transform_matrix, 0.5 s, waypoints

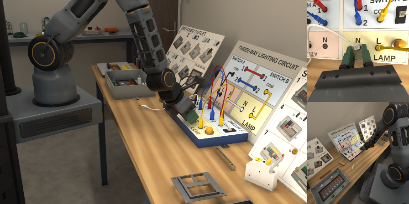R 431 -269 55, 62 -8 -78, -14 -99 -1, 23. Base. Camera -266 -1045 492, 54 77 -35, 82 -57 1
matrix: 0.768 -0.141 0.624 0.431 -0.114 -0.990 -0.083 -0.269 0.630 -0.008 -0.777 0.055; gripper: 0.023
base: 0.000 0.000 0.000

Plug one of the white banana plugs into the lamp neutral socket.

matrix: 0.791 -0.137 0.597 0.406 -0.121 -0.990 -0.068 -0.262 0.600 -0.018 -0.800 0.071
